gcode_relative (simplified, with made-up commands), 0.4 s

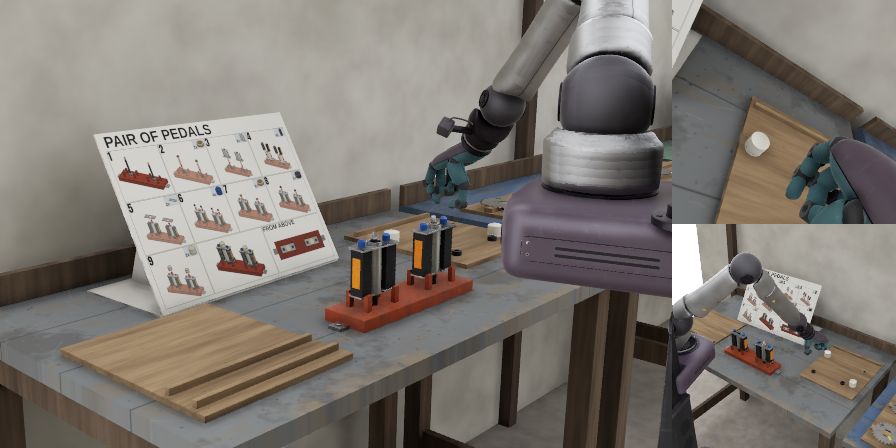R 390 -435 899, 3 -1 -100, 84 -54 3, 16, tips 17 25 106, 17 69 107, 6 44 74, -10 41 66, -21 39 59. Base. Camera -82 1117 1261, 40 -89 -24, -91 -41 1

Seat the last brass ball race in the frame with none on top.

G91 G1 X20.1 Y-88.4 Z-29.2 A0.4 B0.9 C-7.2 S16.6
